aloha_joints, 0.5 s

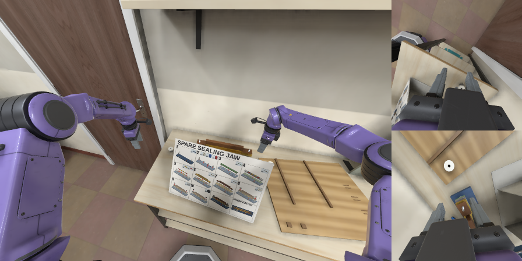R joints 109 40 50 69 91 84 -66, 610 -337 152, 0 0 -100, -87 49 0, 62. L joints 128 13 -1 76 7 -61 110, 591 342 162, 0 0 -100, 99 14 0, 46. Torso joints 807. Base. Camera 133 4 708, 72 3 -69, 5 -100 0
[2.234, 0.228, -0.014, 1.318, 0.123, -1.065, 1.913, 0.49, 1.900, 0.703, 0.866, 1.201, 1.582, 1.460, -1.150, 0.66, 0.807, 0.000, 0.000, 0.000]

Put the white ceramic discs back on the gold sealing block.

[2.236, 0.232, -0.017, 1.322, 0.121, -1.061, 1.908, 0.49, 1.904, 0.703, 0.866, 1.208, 1.580, 1.461, -1.143, 0.66, 0.807, 0.020, -0.002, -0.199]
